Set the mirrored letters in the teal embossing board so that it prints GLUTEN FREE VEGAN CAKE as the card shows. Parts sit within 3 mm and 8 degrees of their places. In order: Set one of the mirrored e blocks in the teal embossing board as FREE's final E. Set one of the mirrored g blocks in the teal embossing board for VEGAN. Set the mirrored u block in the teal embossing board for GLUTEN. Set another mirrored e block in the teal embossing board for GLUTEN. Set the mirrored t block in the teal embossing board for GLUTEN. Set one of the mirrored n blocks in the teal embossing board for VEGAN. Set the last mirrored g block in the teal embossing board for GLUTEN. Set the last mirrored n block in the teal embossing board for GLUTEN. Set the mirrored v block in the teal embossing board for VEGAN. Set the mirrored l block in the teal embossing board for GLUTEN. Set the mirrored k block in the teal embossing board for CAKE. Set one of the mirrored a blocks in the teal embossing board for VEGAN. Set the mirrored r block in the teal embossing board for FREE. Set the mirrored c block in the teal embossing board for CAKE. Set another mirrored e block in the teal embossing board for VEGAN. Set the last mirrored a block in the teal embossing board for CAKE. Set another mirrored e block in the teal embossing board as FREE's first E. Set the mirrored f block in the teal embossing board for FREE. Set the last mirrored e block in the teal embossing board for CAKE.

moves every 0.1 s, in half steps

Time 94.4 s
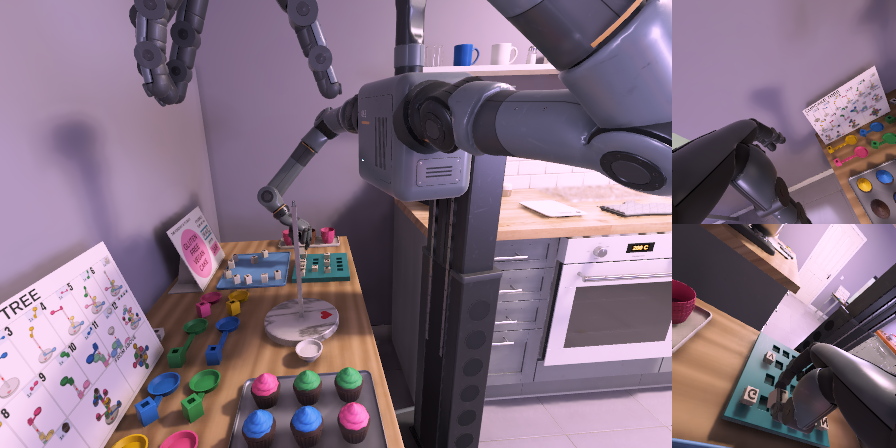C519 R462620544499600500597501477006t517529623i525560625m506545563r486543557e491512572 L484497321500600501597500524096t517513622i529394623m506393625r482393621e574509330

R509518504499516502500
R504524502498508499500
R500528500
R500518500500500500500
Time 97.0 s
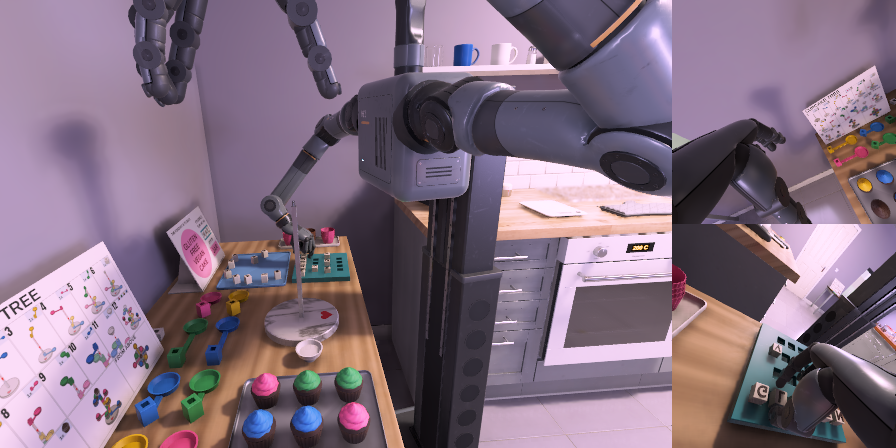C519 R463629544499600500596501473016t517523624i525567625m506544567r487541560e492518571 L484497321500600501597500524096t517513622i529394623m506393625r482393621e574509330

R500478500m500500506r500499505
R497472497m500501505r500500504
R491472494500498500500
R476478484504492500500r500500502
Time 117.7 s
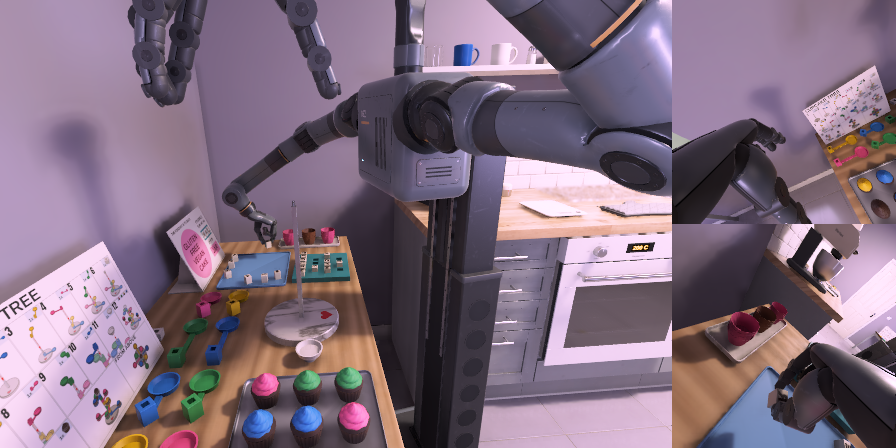C519 R427619560499600500598501521006t516530623i525560625m506544566r487540558e474523560 L484497320500600501597500524096t517513622i529394623m506393625r482393621e574509330

R552502474500564500500
R554502474500566500500
R554500474498566499500m500501498r500501499
R552500474498566499500
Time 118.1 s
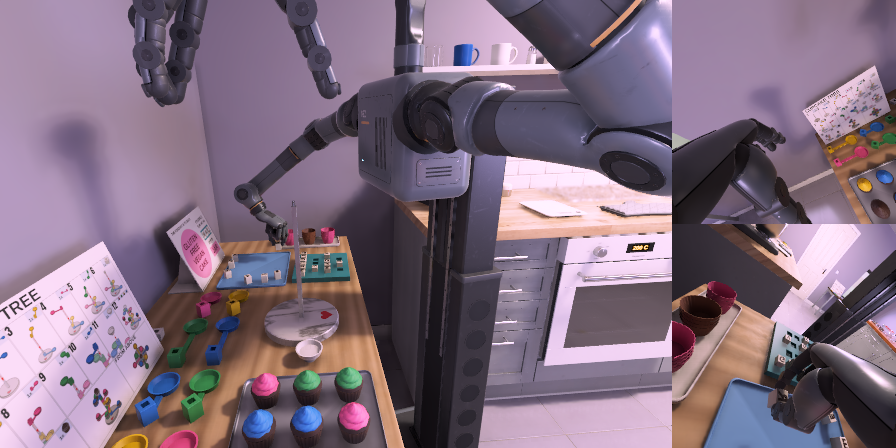C519 R439620554499600500595501468006t516530623i525560625m506545564r487542557e482521566 L484497321500600501597500524096t517513622i529394623m506393625r482393621e574509330

R552500474498568499500
R554500474498568499500e548464530
R554500474498566499500
R554500474499566502500
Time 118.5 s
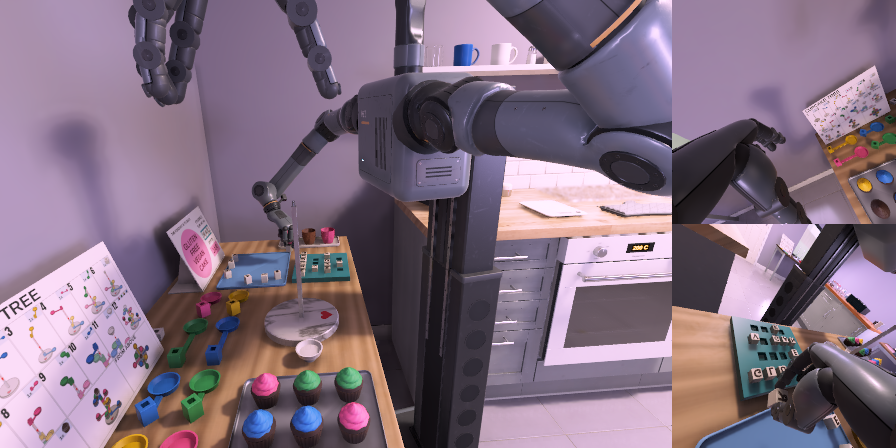C519 R450620549500600500568501427006t516530623i525560625m506545563r487542557e492514572 L484497321500600501597500524096t517513622i529394623m506393625r482393621e574509330

R552500474499566502500
R554500474497566501500
R552500474497568501500
R552500474497568501500
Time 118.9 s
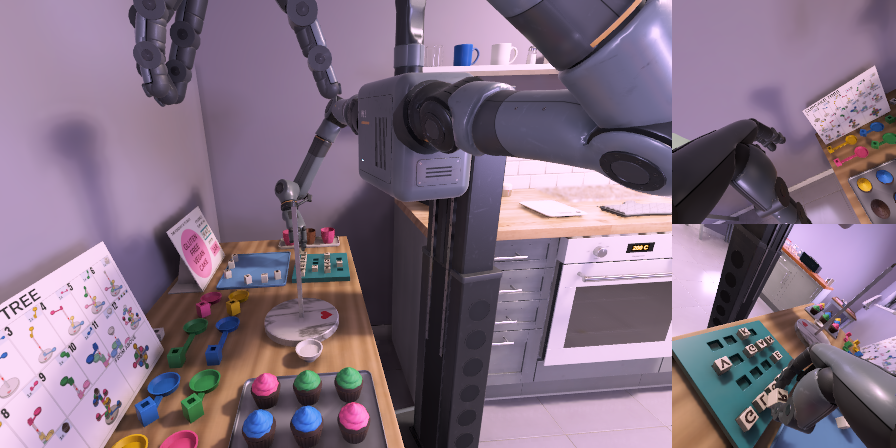C519 R460619544499600500531501405006t516530623i525560625m506545563r487542557e501503576 L484497321500600501597500524096t517513622i529394623m506393625r482393621e574509330

R549500475499566502500t504512497i499488496r500501500
R548502477499562502500
R542504481499554502500
R536506487502544501500
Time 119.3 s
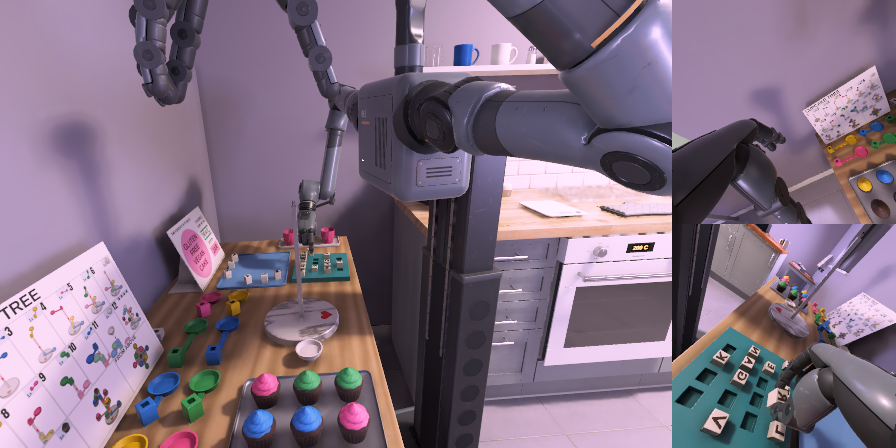C519 R470620539499600500487499401006t517530623i525560625m506545563r486543557e504492575 L484497321500600501597500524096t517513622i529394623m506393625r482393621e574509330

R527514492502530501500
R517520496502518501500
R507526499
R502528501
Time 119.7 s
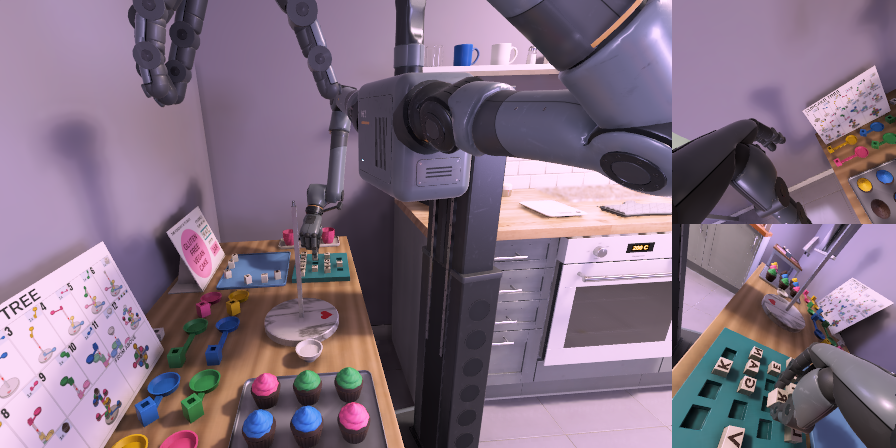C519 R474623538499600501472500404006t517530623i525560625m506545563r486543557e505492576 L484497320500600501597500524096t517513622i529394623m506393625r482393621e574509330

R500518500
hold
R500500500
hold
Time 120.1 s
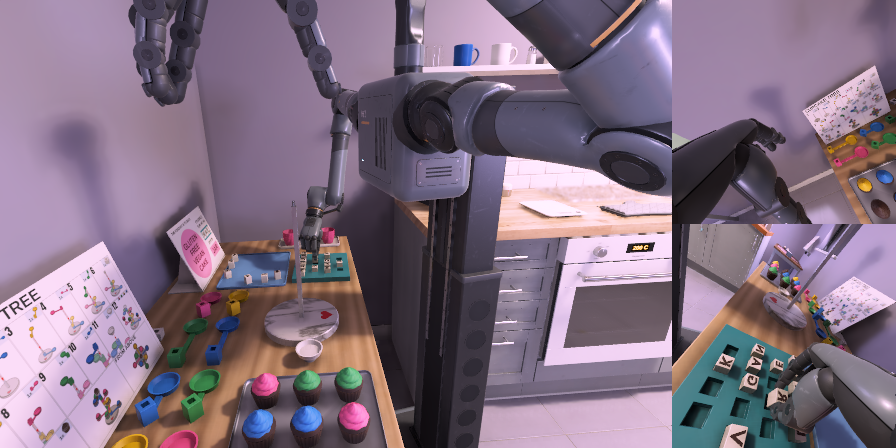C519 R474626538499600501472500404006t517530623i525560625m506545563r486543557e507495576 L484497321500600501597500524096t517513622i529394623m506393625r482393621e574509330

hold
R500504500500498500500
R500508500500496500500
R500510500
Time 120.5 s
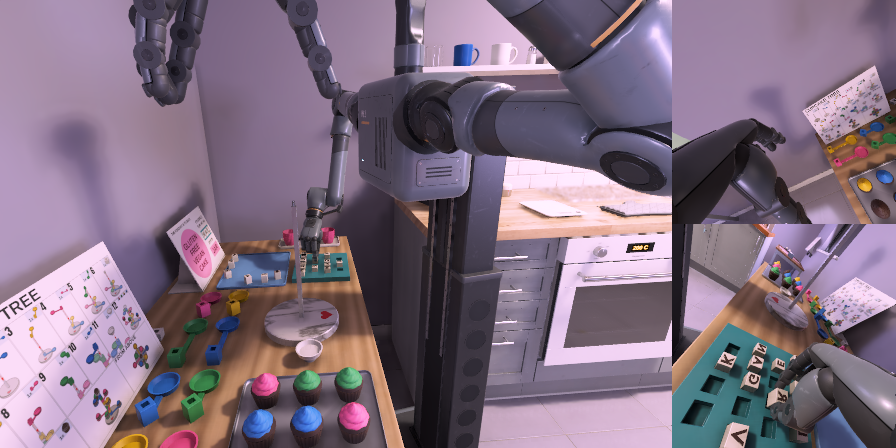C519 R474627538499600501473501404006t517530623i525560625m506545563r486543557e507496577 L484497321500600501597500524096t517513622i529394623m506393625r482393621e574509330

R498510499
R500510500
R500510500
R500506500
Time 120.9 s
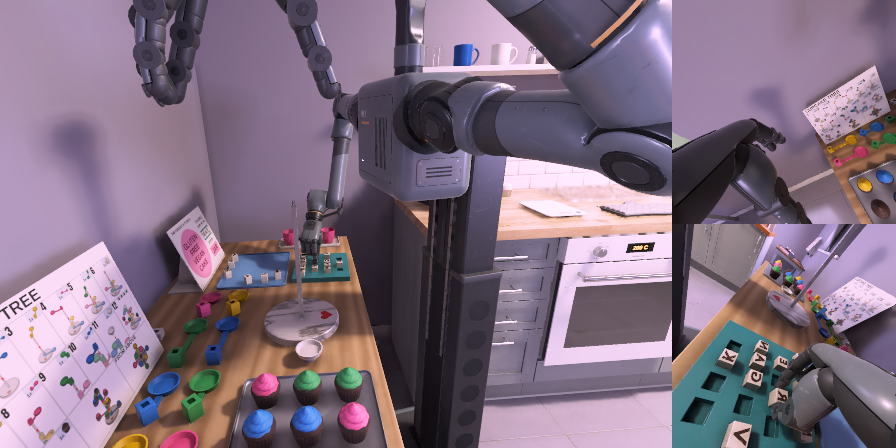C519 R474629538499600501473501404006t517529623i525560625m506545563r486543557e508499577 L484497321500600501597500524096t517513622i529394623m506393625r482393621e574509330

hold
hold
R500502500t501507498i499494498
Rt500501500i500499500
R500502500t500499500i500501500
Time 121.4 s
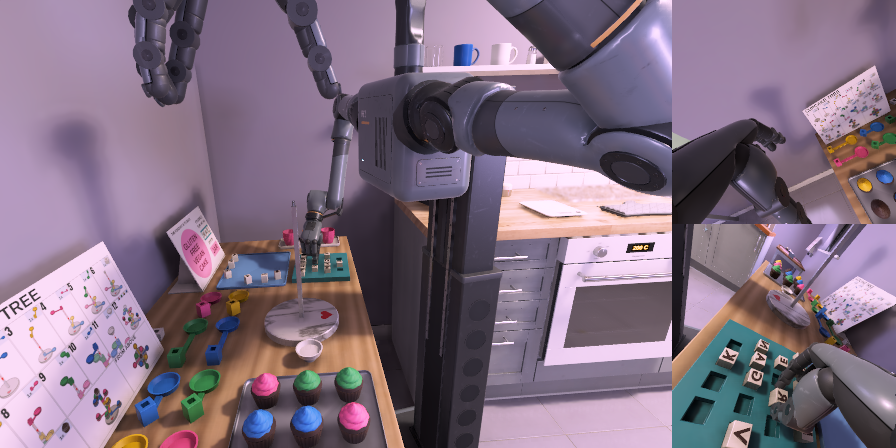C519 R474629538499600501474501404007t517529623i525561625m506545563r486543557e508500577 L484497321500600501597500524096t517513622i529394623m506393625r482393621e574509330

Rt500498500i500501500
Rt500498500i500502500
Rt500497500i500502500
R500496500t501495500i501507500m500499504r500499503
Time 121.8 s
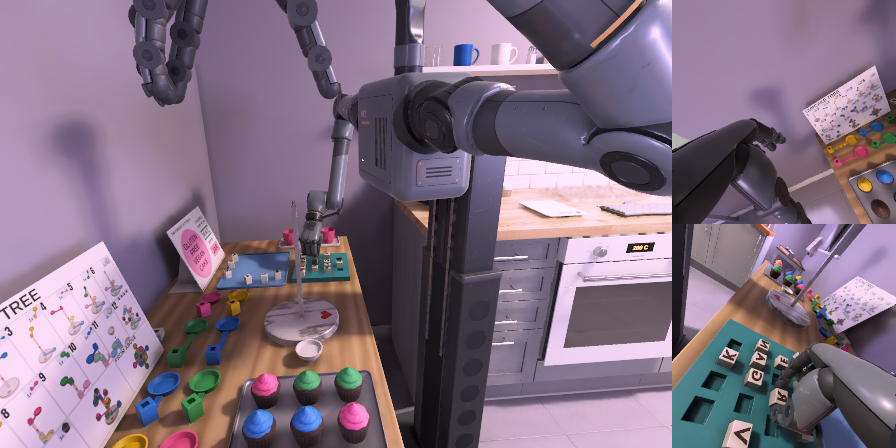C519 R474629538499600501474501404012t516526623i525563625m506545563r486543557e508500577 L484497321500600501597500524096t517513622i529394623m506393625r482393621e574509330

R500492500m500500506r500498506
R500486500t500498500m500500506r500497507
R500478500m500500506r500499506
R496472500m500500505r500500504
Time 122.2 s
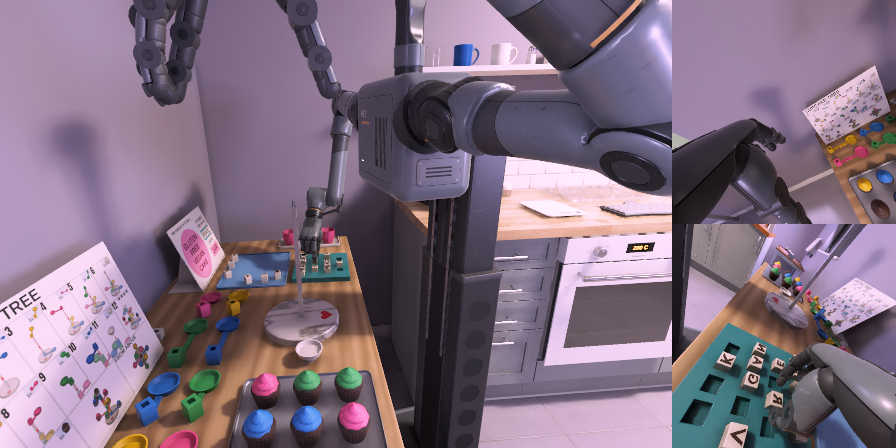C519 R474626538499600501473501404017t517523623i526569625m506544571r487540564e507496577 L484497321500600501597500524096t517513622i529394623m506393625r482393621e574509330

R489472500501504498500m500499505r500500503
R470478501499516497500
R445488501498528495500
R416496505499542491500
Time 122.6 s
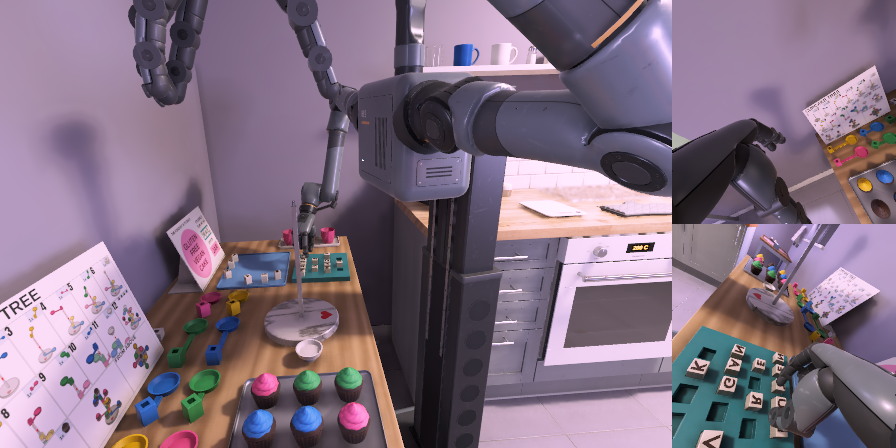C519 R467622538501600500463501407017t517523624i526569625m506544575r487540567e505493575 L484497320500600501597500524096t517513622i529394623m506393625r482393621e574509330

R394500506497552490500
R385502507497556490500
R383502506497556490500
R383502506495558491500
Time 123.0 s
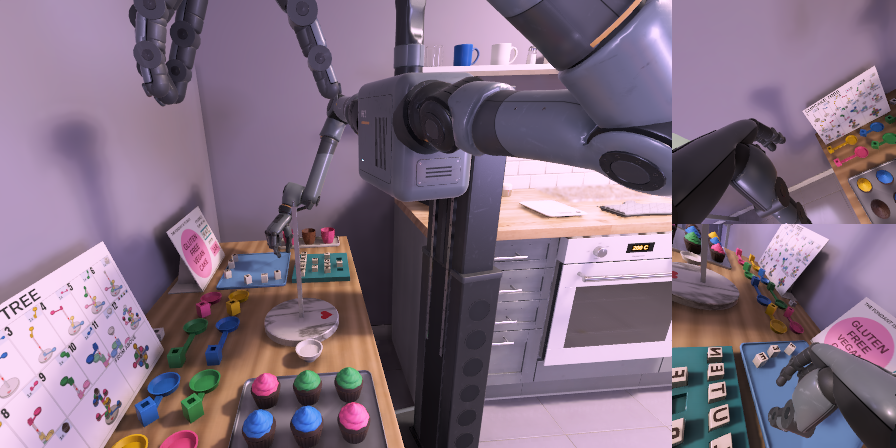C519 R441622539509599495426503433017t517523624i526569625m506544575r487540567e503500576 L484497321500600501597500524096t517513622i529394623m506393625r482393621e574509330

R385500507494558493500
R387500508494558493500
R385502507492556493500
R385502507491556494500
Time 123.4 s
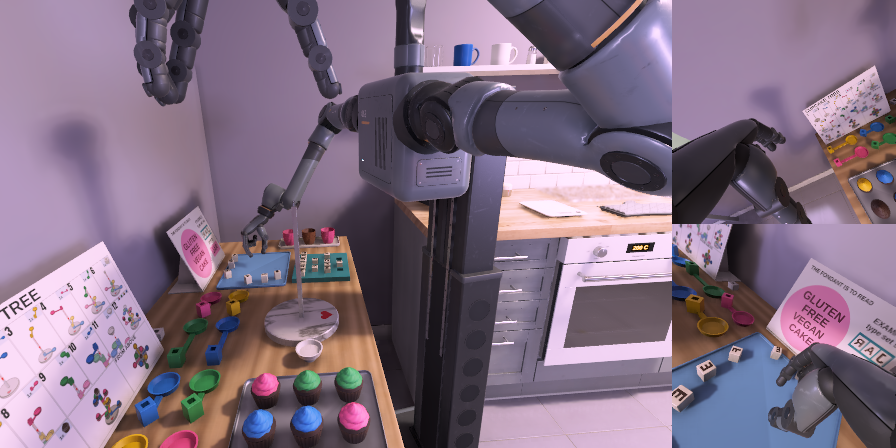C519 R417622540510598485405505469017t517523624i526569625m506544575r487540567e495508574 L484497321500600501597500524096t517513622i529394623m506393625r482393621e574509330

R387502508493556497500
R405506506493550497500
R422510505494540498500
R448514505498528499500
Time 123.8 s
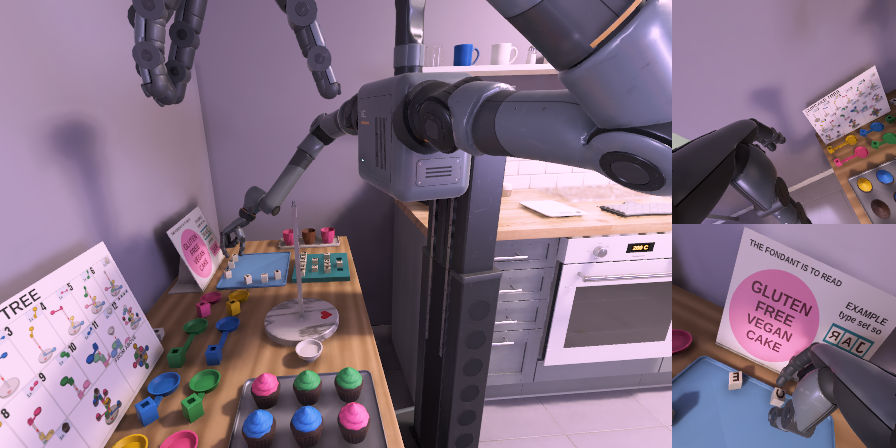C519 R398623541506597476400507502017t517523624i526569625m506544575r487540567e487517570 L484497321500600501597500524096t517513622i529394623m506393625r482393621e574509330

R470514505500516500500
R488510504500508500500
hold
hold
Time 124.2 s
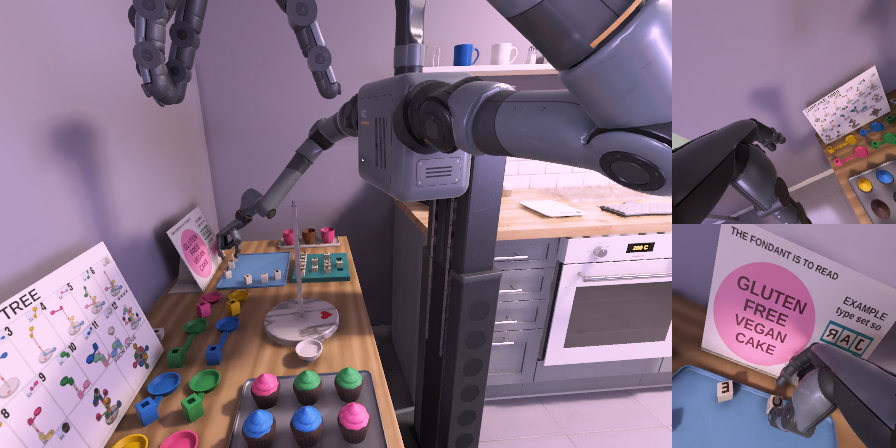C519 R395625541505597476401507507017t517523624i526569625m506544575r487540567e486522568 L484497321500600501597500524096t517513622i529394623m506393625r482393621e574509330

hold
R499514502499496502500t500503500i500496500
R499528502t500505500i499494500
R500528500500496500500t500505500i499494500
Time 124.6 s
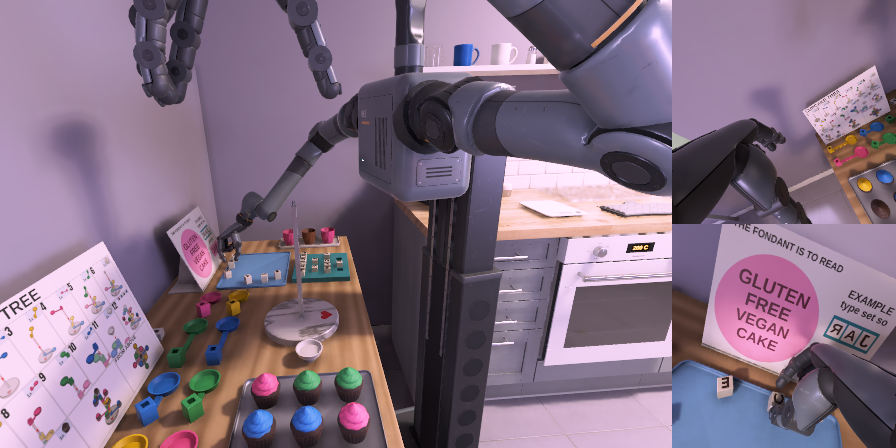C519 R395629541505597475400507505011t517526624i525565625m506544575r487540567e486524567 L484497321500600501597500524096t517513622i529394623m506393625r482393621e574509330

R499520502t500504500i499493499
R499510502t500504500i499493499
R500504500t500504500
Rt501503499i500497499
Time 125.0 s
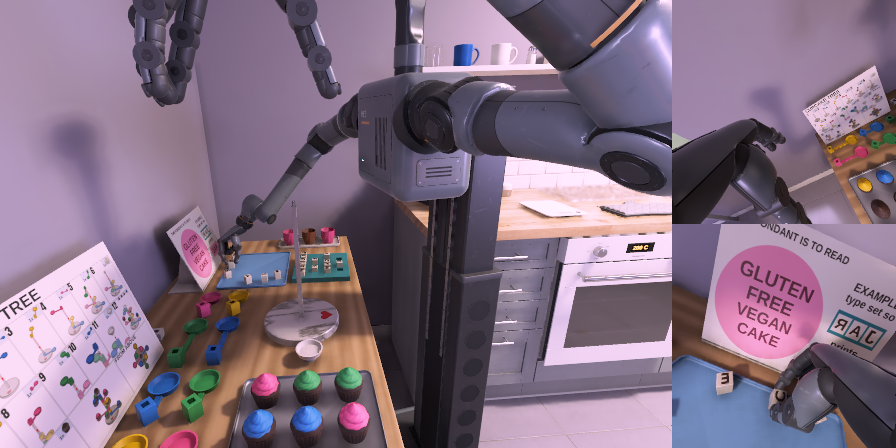C519 R395630541505597476400507504007t516528624i525560625m506544575r487540567e485525566 L484497320500600501597500524096t517513622i529394623m506393625r482393621e574509330

R500500500t501508497i499493497m500500497r500500498
R500498500t501512497i499489496r500500497
R500494500m500500497
R500484500t502511497m500500497r500500497
